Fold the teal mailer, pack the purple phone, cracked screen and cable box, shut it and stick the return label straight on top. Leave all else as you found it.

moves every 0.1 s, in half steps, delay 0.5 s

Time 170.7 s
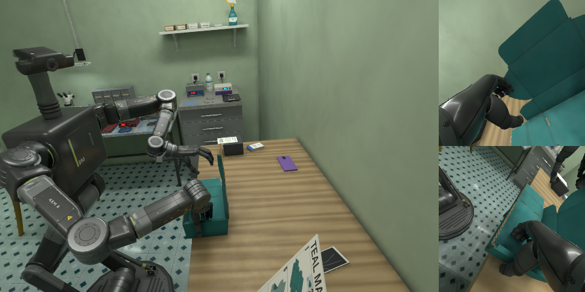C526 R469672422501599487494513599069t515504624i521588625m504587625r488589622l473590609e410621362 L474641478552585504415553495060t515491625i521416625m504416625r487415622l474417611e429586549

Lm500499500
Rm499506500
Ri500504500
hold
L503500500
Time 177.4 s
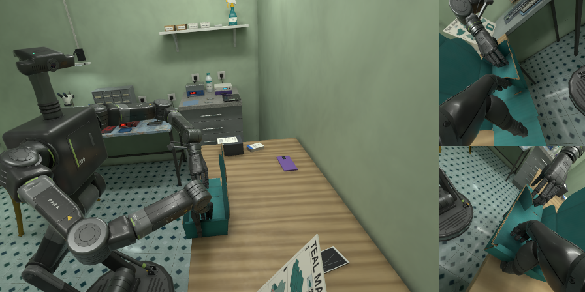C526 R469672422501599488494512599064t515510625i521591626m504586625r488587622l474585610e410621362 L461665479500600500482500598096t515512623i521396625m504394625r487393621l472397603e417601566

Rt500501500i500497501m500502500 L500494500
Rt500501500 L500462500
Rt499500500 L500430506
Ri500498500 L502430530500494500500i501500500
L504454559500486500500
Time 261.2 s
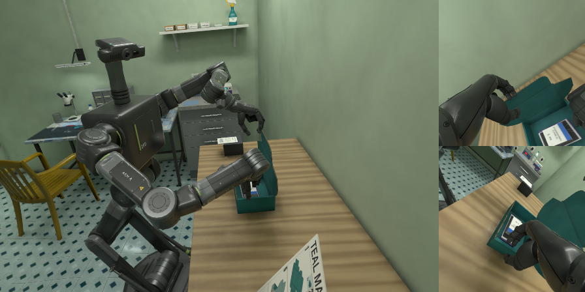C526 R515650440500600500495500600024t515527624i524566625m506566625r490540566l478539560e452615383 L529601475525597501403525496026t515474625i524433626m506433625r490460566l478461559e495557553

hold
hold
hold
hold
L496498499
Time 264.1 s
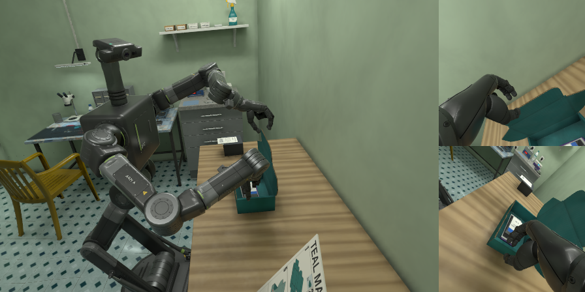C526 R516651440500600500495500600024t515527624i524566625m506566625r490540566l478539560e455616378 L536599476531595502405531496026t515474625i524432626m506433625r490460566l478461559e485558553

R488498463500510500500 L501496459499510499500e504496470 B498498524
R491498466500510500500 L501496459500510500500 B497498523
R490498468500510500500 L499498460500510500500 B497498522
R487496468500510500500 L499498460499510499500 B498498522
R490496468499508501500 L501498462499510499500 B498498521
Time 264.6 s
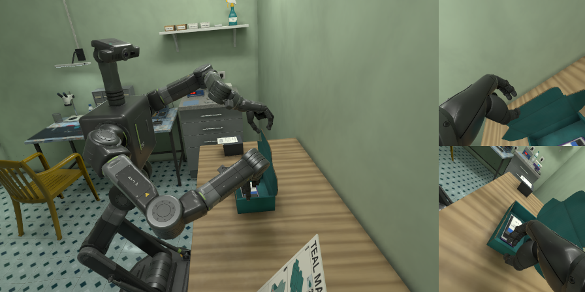C526 R515651440500600500495500600024t515527624i524566625m506566625r490540566l478539560e456616375 L536600476531595502405531496026t515474625i524432626m506433625r490460566l478461559e479559552

R491498469499508501500 L502498466500508500500 B498498520
R491498472500508500500 L501498467500508500500 B498498519
R490498473500508500500 L499498469500508500500 B498499517
R491498478500506500500 L498498470499508499500 B498499516
R491498480500506500500e484490479 L498496476499506499500 B498499514
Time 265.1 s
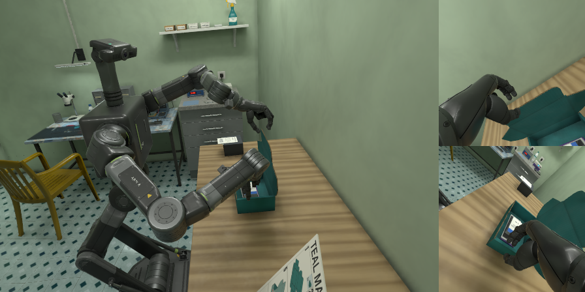C526 R515651440500600500495500600024t515527624i524566625m506566625r490540566l478539560e458616372 L536599476531595502405531495026t515474625i524432626m506433625r490460566l478461559e473559550

R493498482500506500500 L500496477500506500500e501496482 B498499513
R494496483499506499500 L500498480500506500500 B499499511
R494498486 L498498484 B499499510
R496498487500504500500 L500500489 B499499508
R496498493 L500498492500502500500 B499499506
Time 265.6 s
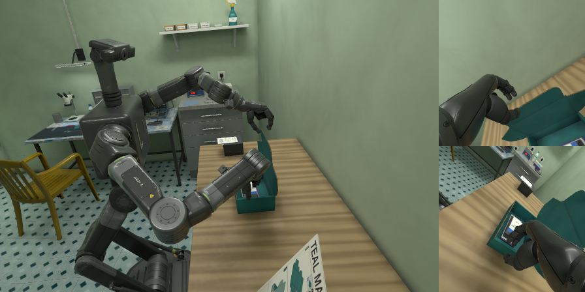C526 R516651440500600500495500600024t515527624i524566625m506566625r490540566l478539560e460615370 L536600476531595502405531495026t515474625i524432626m506433625r490460566l478461559e468560549

R496496496 L499496496 B500500504
L496496499
hold
R499498501
hold
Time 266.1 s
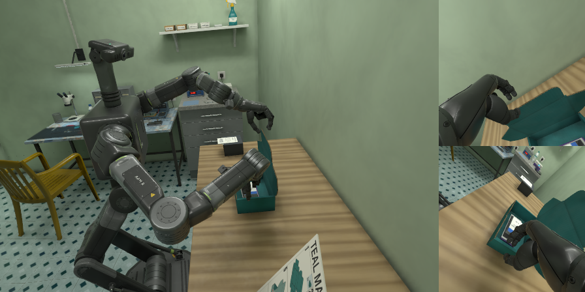C526 R516651440500600500495500600024t515527624i524566625m506566625r490540566l478539560e461613369 L536600476531595502405531495026t515474625i524432626m506433625r490460566l478461559e465560548

hold
hold
hold
R496514501 L499516501500502500500
R494528503500502500500 L499536501
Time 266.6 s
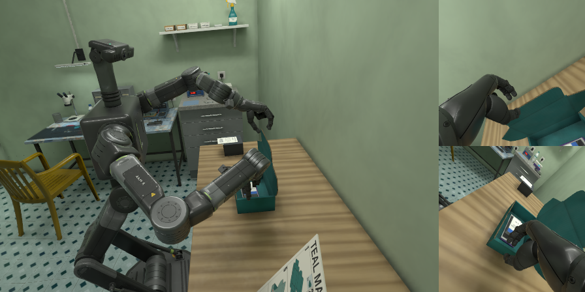C526 R516651440500600500495500600024t515527624i524566625m506566625r490540566l478539560e461613368 L536600476531595502405531495026t515474625i524432626m506433625r490460566l478461559e465560548

R494532503 L499548501
R497524503 L499546501499502499500
R499520501 L499546501
R497522500i500501501 L497544503e506522500
R499524499497500500500i500502501m500502501 L499528501e503510497
Ri500504502 L500512500
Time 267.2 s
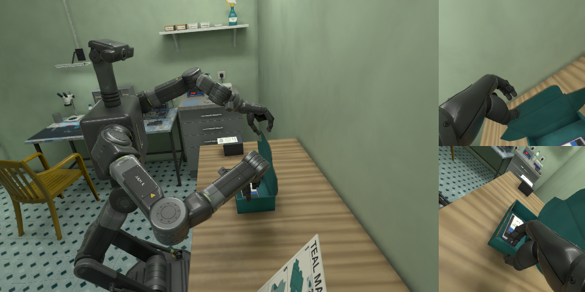C526 R515654440500600500495500600024t515527624i524566625m506566625r490540566l478539560e460614368 L536603476531595502405531496026t515474625i524432626m506433625r490460566l478461559e465562548

Rm500504502
Ri500506502 Lt500496500i500504500m500503500
Ri500506503m500505502 Lt500493500i500506500m500505500
Ri500507503 Li500506500m500505500
Rm500505502 Lt500494500i500506500m500505500
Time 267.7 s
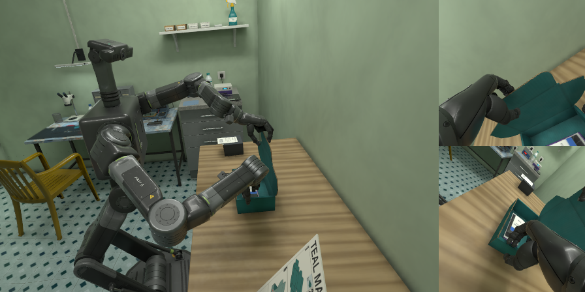C526 R515656441500600502496498600021t515527624i523563624m506564624r490540566l478539560e460615369 L536614476531595501405531497026t515474625i524432626m506433625r490460566l478461559e467568548

Ri501507502 Lt500495500i500506500m500505500
Lt500495500i500507500m500505500
Ri501508502 Lt500494500i500507500m500505500
Rm500504502 Lt500494500i500507500m500506500
Ri501508502 Lt500494500i500505499m500506500
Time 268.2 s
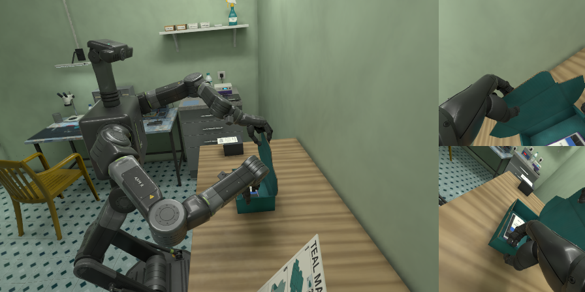C526 R515656441500600502496498600023t515527624i523564625m506566625r490540566l478539560e460615369 L536614476531595501405531497016t515468625i524438626m506437625r490460566l478461559e467568548

Ri501509502 Lt500491497i499507498m500503498
Lt503475489i496514494m499509494r500500498l501500498
Lt505461478i494520490m498516489r500500497
Ri501510502 Lt506459474i493523488m498518488l501500497
Lt506459475i493524488m498519489r500500497
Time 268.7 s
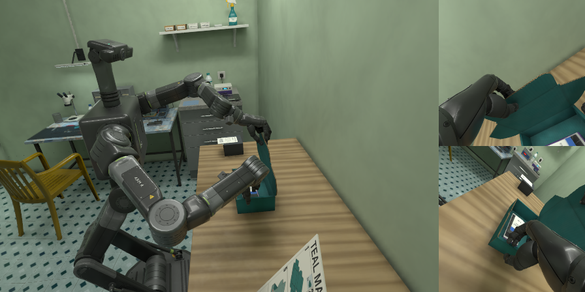C526 R515656441500600502496498600023t515527624i524564625m506567625r490540566l478539560e460615369 L536614476531595501405531497001t515461625i524446627m506445626r490460566l478461559e467568548

Lr500500497l501500498
Ll500500498
Ri501511502m501503501 L501498501500500497500m498519488r500500497l500500498
L503500503500500486500
L503502503501500473500r500499497l500499498
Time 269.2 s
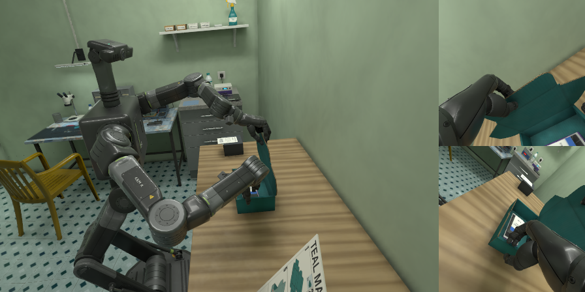C526 R515656440500600502496498600023t515527624i524565625m506567625r490540566l478539560e460615368 L536614476531595501405531497000t515458624i524447626m508447625r490460563l479461557e467568548

L500502503501500465500
Ri500511502m500502502 L497504503502500460500
L493506502502500460500r500499499l500499498e504514493
L490508502502500460500
Rm500501501 L487510502502500460500
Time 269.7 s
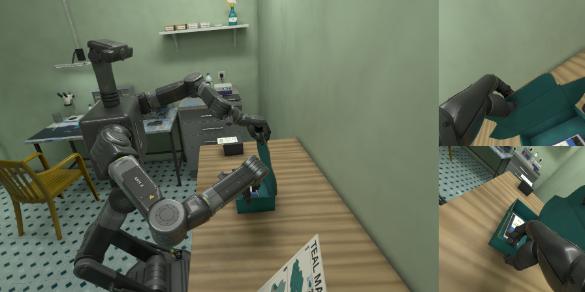C526 R515656440500600502496498600024t515527624i524565625m507567625r490540566l478539560e460615368 L536614476535594501406535497000t515459624i524447626m506447625r490460559l479460554e467568549

Ri500512502 L484512502502500460500m498518489r499499499e507524484
Re499504501 L484514502502500460500e507524482
L487516502502500460500
Ri501512502 L490518502502500460500e507548484
Rm501500501 L490520502502500460500e505562489
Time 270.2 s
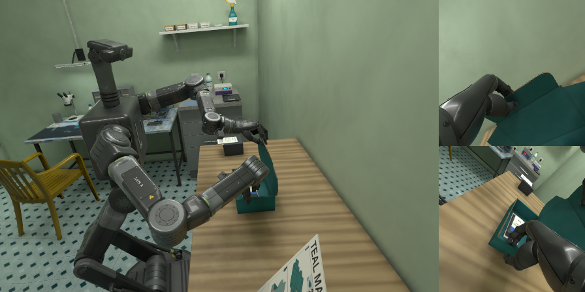C526 R515656440501600502496498600024t515527624i524565625m506567625r490540566l478539560e460615368 L535615476563578502422563497000t515459624i524447626m506447625r490459557l478459551e468572549

Ri501513502 L490522502502500460500e504570484
L490524502502500460500e501574484
L493524502502500460500e497576489
L496526501504500462500t505468483i494519491m498514491r500499500e494574486
L499526501502500469500t501489496i498507498m499505498e491566489
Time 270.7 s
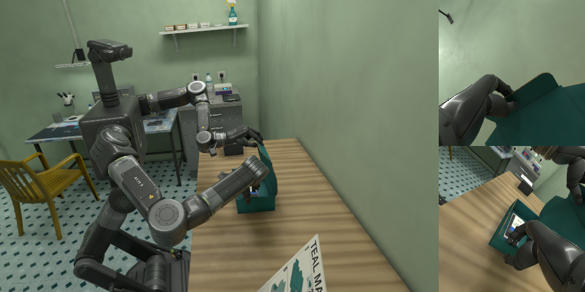C526 R515656440501600502496498600024t515527624i523566625m506567625r490540566l478539560e460615368 L532617476585553503447585498000t515459624i525447626m507447625r490458556l478459551e469579545

L499524501501500476500t500501500i499500500m501500500r500501500e490558493
Ri501514502m500500501 L500520500503500486500t500502500i499499500m501499500r500501500e491546497
L501518501t500500499i499501499m500501499e493532502
Rm500499501 L504516501t501500500i500499500m500500499e494524503
L506516503t500502500i500497500m500498500e494524503
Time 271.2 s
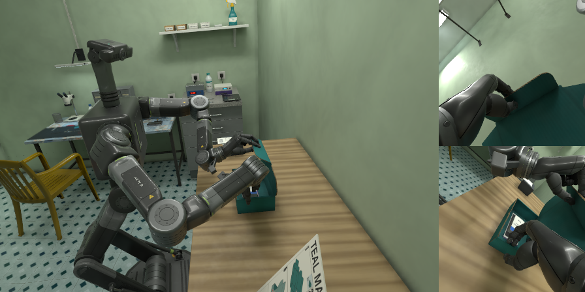C526 R515656440501600502496498600024t515527624i524565625m507567625r490540566l478539560e460615368 L529620476598522503478598499000t515458624i525447626m507447625r490458556l478459551e469596543

L503520503t500509500i500490498m500492500r500501502l500501502e493526502
L500528503t500503500i500494498m499497500r500502503l501502503e490530502
Ri501515503 L496532501500498508500t500505500i500489497m499494499r500501506l501501505e487536507
L493538502500498514500i499495496m499498498l500501503e483544514
L494542503499500521500t500508500i498493496m499495497r500500504l500500502e482544519
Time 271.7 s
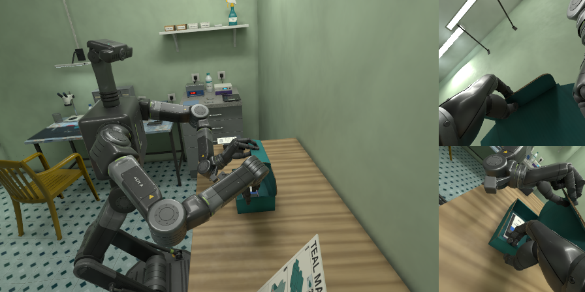C526 R515656440501600502496498600024t515527624i524566625m507567625r490540566l478539560e460615368 L528622475600509503491600499001t515461624i524445627m507444625r490458556l478459551e467606543

L497542503499500524500t500508500i498496497m499499497r500500504l500500502e482538519
Ri501515502 L503532503500500520500i498501498m499503497r500500505e487526513
Rm499498501 Li499505500m499508498r500500504
L507512504i500507500m499509498r500500501l500500502
Li500509501m500511499
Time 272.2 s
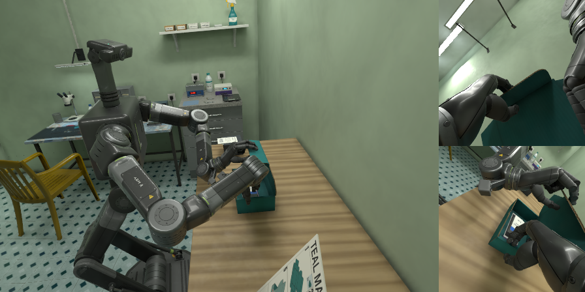C526 R515656440501600502496498600024t515527624i524566625m506567626r490540566l478539560e460615368 L526627475599513504487599499024t515467624i525428625m507428627r490460562l478460555e465614545

Rm500498500 Li500509501m500511499
Li500509501m500512499l501500501
Rm500498500 Li500509500m500511498
Li500508500m500511498
Ri502516502 Li500507500m501511498
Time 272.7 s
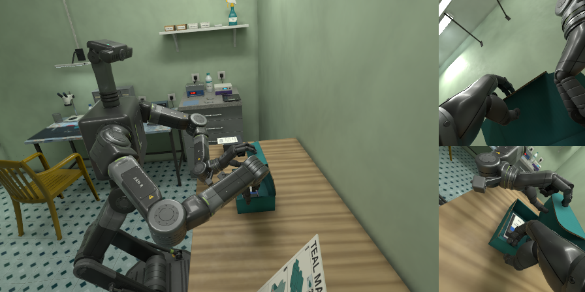C526 R515656440501600502496498600024t515527624i523566626m506567626r490540566l478539560e460615368 L525632475597522503478597499037t515475624i523423623m505422624r490460567l478460558e462619547

hold
hold
Ri502516501
Li499504499
Rm500499500
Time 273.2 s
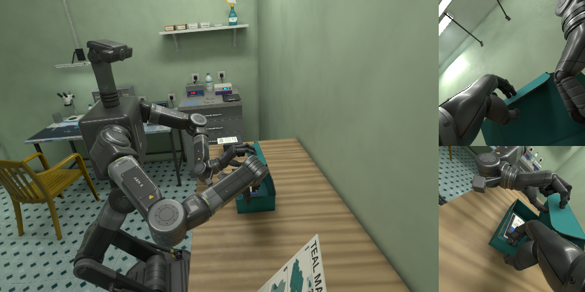C526 R515656440501600502496498600024t515527624i523566626m506567626r490540566l478539560e460615368 L525632475597522503478597499030t515475624i524431625m506428625r490460566l479460559e462619547

Ri502515502 L504510504t500502500i499501499m499504498
L490504502502500510500t500506500i499496499m499500498e492512509
L473496502500498514500t500502500i500498499m499502498e486520517
L465480502499498518500t500506500i500493499m500497499e483524520
R497520500i502514503 L463468501500498520500i500494499m500496499e486520520
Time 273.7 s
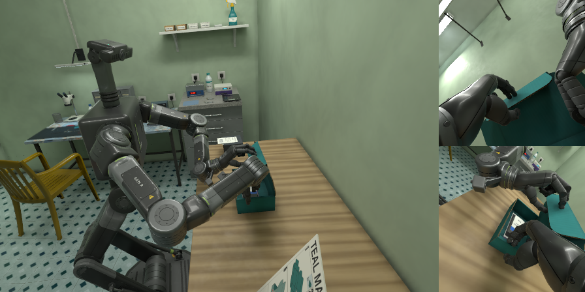C526 R515656440501600502496498600024t515527624i524567625m506566625r490540566l478539560e460615368 L525632475597522503478597499028t515475624i524433626m507431625r490460566l479460559e462619547

R499496499m500500501 L465456502500500520500i500494500m500494500
R498468493496502501500t500497500i502517502m500504500 L460450503499500518500i500498501m500496500
R490450479501510499500i501512501 L451454516m500497501e490510519
R480444458508520497500i499493499 L441466532497500506500t500496500i500501501m500501501e474532527
R468452444511528497500i498487498 L455482546489504509500t500494500i500504500m500503501e465532547
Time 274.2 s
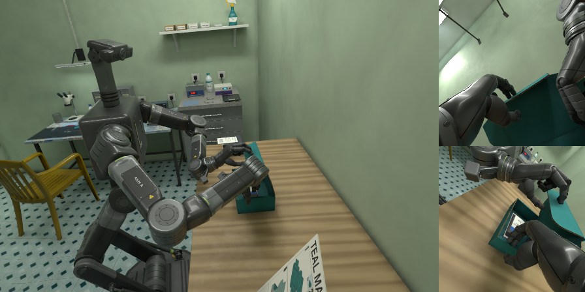C526 R515656440501600502496498600024t515527624i524567625m506566625r490540566l478539560e460615368 L520630475596529504471596498035t515479624i523429625m506429624r490460566l479460559e460622550

R464456437514530497500 L481494554479510513500i501505500m500504501e466514564
R466458434516532498500i499495499 L505506561472512517500t500496500i500505500m500504500e466502576
R468460435516532498500 L517510563471512519500i500504500m500505500e465494580
R466460434516532498500 L519510563472512520500t501496499m500503499
R468464438514530497500 L519510563471514519500t502484496i499508498m500508498r500500497l500500498
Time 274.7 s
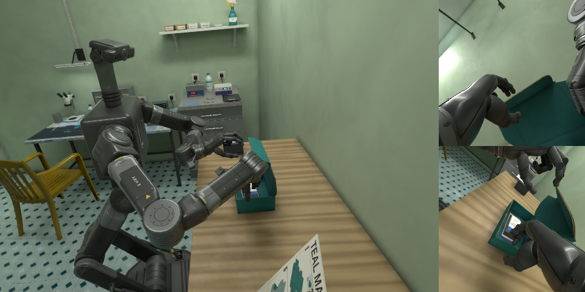C526 R514649436501600503503497600035t515525624i525581627m506569625r490540566l478539560e456611363 L509620478591541503459591498044t515482624i523424625m506422625r490460566l479460559e457625555

R480476461510520498500 L521510559471514519500t500498500i500502500m500501500r500500499l500501500
R491490486 L524510556471512519500t501491498i500506499m500505499r500499498l500500499
L526508550471512519500t499509502i501496501m500498501r500500501l500500501e464474557
L530508546472512520500
L532506542472514520500
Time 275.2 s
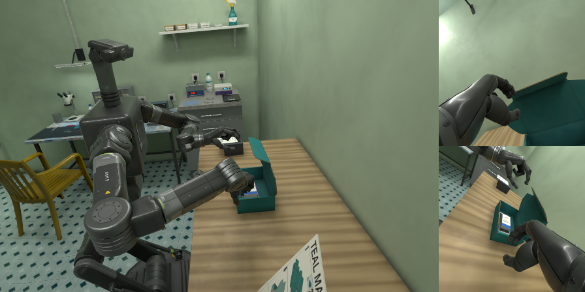C526 R505638419506599516530483594030t515524624i524569625m506569625r490540566l478539560e433594347 L509622491583553485445582483031t515475624i523430625m506429625r490460566l479460559e448626574

L530506541471514519500
L530506538471512519500
L533506535471512519500
L537504531471512519500
L536506529472514520500
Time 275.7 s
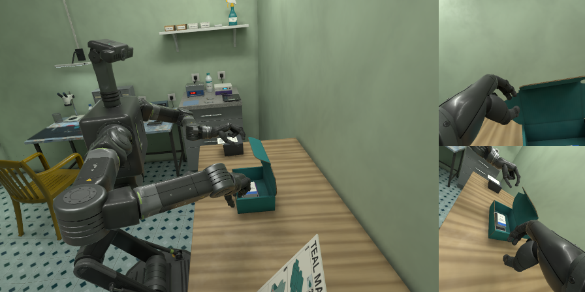C526 R503635414508598519538479590030t515524624i524569625m506569625r490540566l478539560e426584345 L515624503571559461430565472025t515472624i524432625m506432625r490460565l478461559e438621590

L537504531472514520500
L536504529471512519500e503468511
R499498501 L536506526471512519500
L534506525473512519500
L523502519483508512500
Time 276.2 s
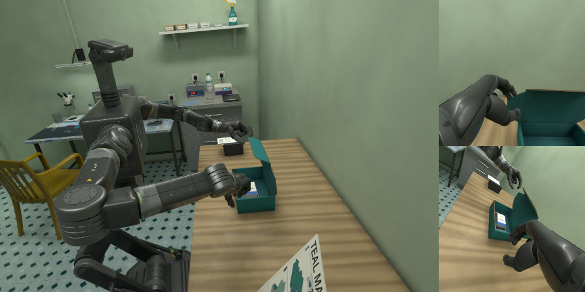C526 R503635414508598519538479590030t515524624i524569625m506569625r490540566l478539560e426584345 L523626511555557439417544467029t515476624i524431625m506431625r490460566l478461559e432616597

hold
hold
hold
hold
hold
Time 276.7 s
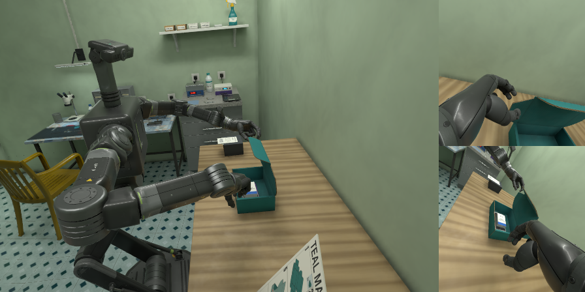C526 R503635414508598519538479590030t515524624i524569625m506569625r490540566l478539560e426584345 L531628516537548420407520469030t515476624i524431625m506431625r490460566l478461559e433608600

L499498501
R499498504 L499498504
hold
hold
hold
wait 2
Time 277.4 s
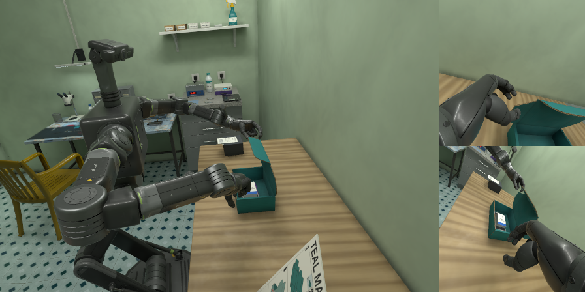C526 R503635414508598519538479590030t515524624i524569625m506569625r490540566l478539560e426584345 L533627517535546419406518469030t515476624i524431625m506431625r490460566l478461559e433607600

R503500500499504501500
R507502498500510503500
R511504497500516506500
R514508497500522506500
R518508495502526507500
R523508494503530508500
R527508492504536510500
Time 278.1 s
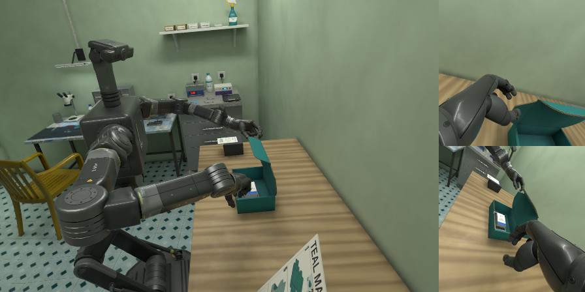C526 R504636414508598519539480590030t515524624i524569625m506569625r490540566l478539560e426585345 L533627518535546419406518469030t515476624i524431625m506431625r490460566l478461559e433606600

R531508494506538508500
R534506494510542507500
R537502497514544505500
R537498497517544505500
R540496499520544503500
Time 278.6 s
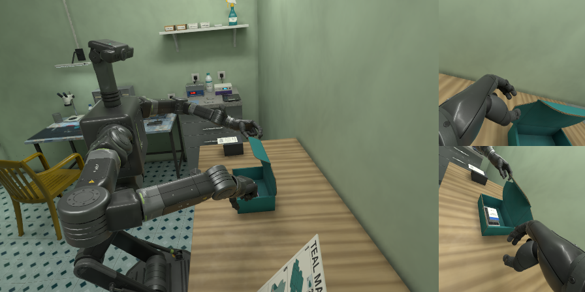C526 R508638413505598519559481579030t515524624i524569625m506569625r490540566l478539560e427586345 L533627518535546419406518469030t515476624i524431625m506431625r490460566l478461559e433606600

R540492499523542502500
R538488504527540501500
R537486505531538499500
R534482508534536499500
R530480512537532499500
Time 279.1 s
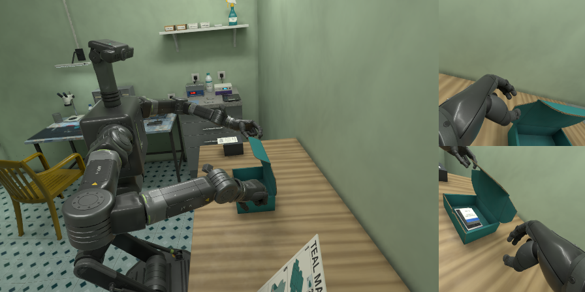C526 R518639411508596528584479549030t515524624i524569625m506569625r490540566l478539560e428588345 L533627518535546419406518469030t515476624i524431625m506431625r490460566l478461559e433606600

R526476514537526499500
R523476517540522499500e507504501
R519474518538518501500
R513474518537514499500
R507478518535510501500
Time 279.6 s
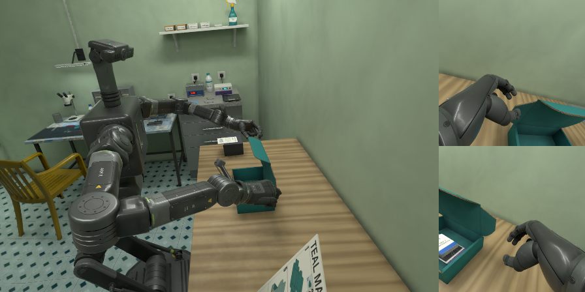C526 R528636413519586548595472513030t515524624i524569625m506569625r490540566l478539560e430591346 L533627518535546419406518469030t515476624i524431625m506431625r490460566l478461559e433606600

R503480520534506502500
R502480518530504504500e504504501
R500482517525502502500e504502501
R499484516520502503500e504502501
R497490514517500503500
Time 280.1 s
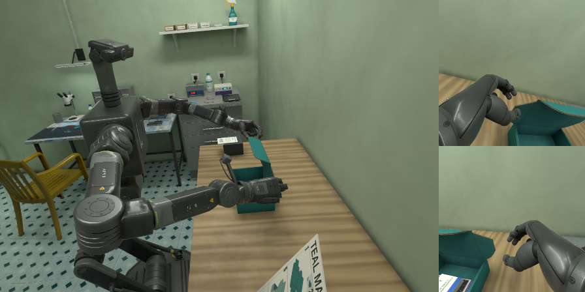C526 R534630418529567569595472488030t515524624i524569625m506569625r490540566l478539560e431592347 L533627518535546419406518469030t515476624i524431625m506431625r490460566l478461559e433606600

R497490511514500503500
R497494506509500503500
R497494503504500501500
R497496503
hold
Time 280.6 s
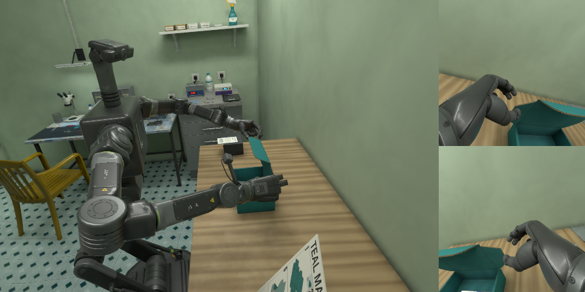C526 R534625422529550581595478479030t515524624i524569626m506569625r490540566l478539560e432594347 L533627518535546419406518469030t515476624i524431625m506431625r490460566l478461559e433606600

hold
hold
R508512530 L496508487500500497500
R516524552 L495518473
R518528559 L502524463500500497500
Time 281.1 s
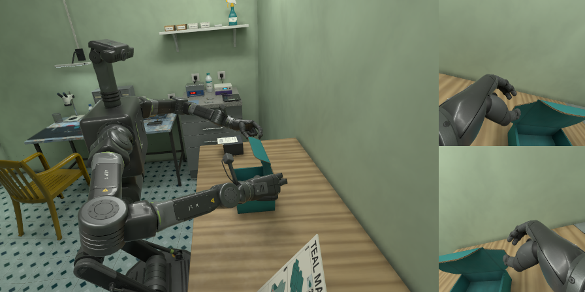C526 R534624423529546584596480478030t515524624i524569626m506569625r490540566l478539560e432594347 L533627518535546419406518469030t515476624i524431625m506431625r490460566l478461559e433606600

R516522546 L514520466
R513520541 L510512476
R510516535
R503508525
hold
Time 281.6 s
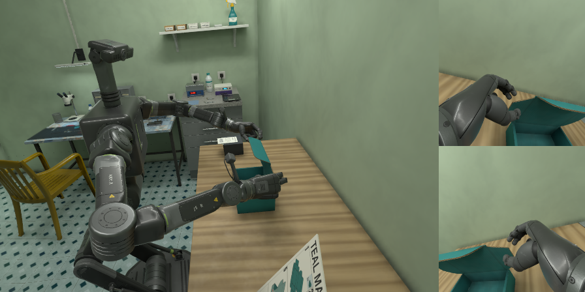C526 R536628430528546584596481478030t515524624i524569626m506569625r490540566l478539560e435601349 L532630514536546419407519469030t515476624i524431625m506431625r490460566l478461559e433610599

R497498503
Rt500502500i500497500m500497500 Lt500497500i500503500m500502500
Rt500505500i500495500m500495500 L499498501t500495500i500505500m500504500
Ri500495500m500495500 Lt500495500i500505500m500504500
Rt500505500i500494500m500495500 Lt500495500i500505500m500504500
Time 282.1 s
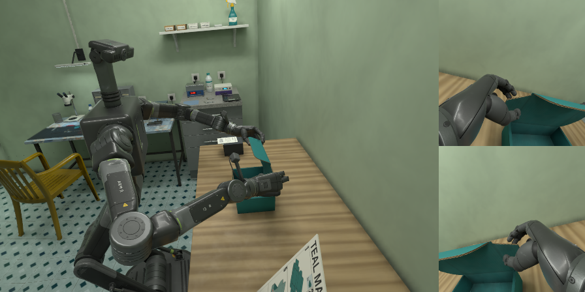C526 R539632438529546584596481478030t515524624i524569626m506569625r490540566l478539560e441612354 L534632510536546419407519469030t515476624i524431625m506431625r490460566l478461559e436614595

Rt500504500i500494500m500495500 Lt500496500i500505500m500504500
Rt500504500i500494500m500495500 Lt500496500i500505500m500504500
Rt500504500i500494500m500495500 Lt500496500i500506500m500504500
Rt500504500i500494500m500495500 Lt500496500i500506500m500504500
Rt500504500i500494500m500495500 Lt500496500i500506500m500504500
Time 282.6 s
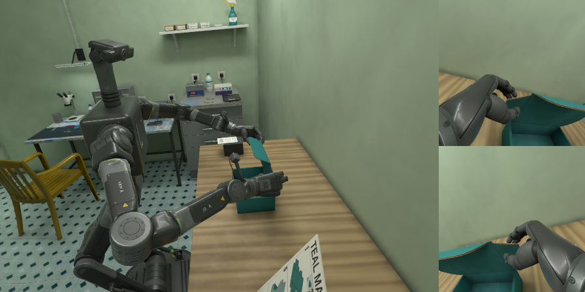C526 R539632438529546584596480478021t515529624i524564626m506564625r490540566l478539560e441613355 L534632510536546419407519469021t515471624i524435625m506435625r490460566l478461559e436614595

Rt500505500i500494500m500495500 Lt500496500i500506500m500504500
Rt500505500m500495500 Lt500496500i500505499m500505500
Rt500505500m500496500 Lt500496500i499502499m500505500
Rt501509497i498493498m500496498r500500499l501500499 Lt500501500m500505500
Rt502518492i497489495m499493495r500500497l501500497 Lt500494498i499505499m500501499
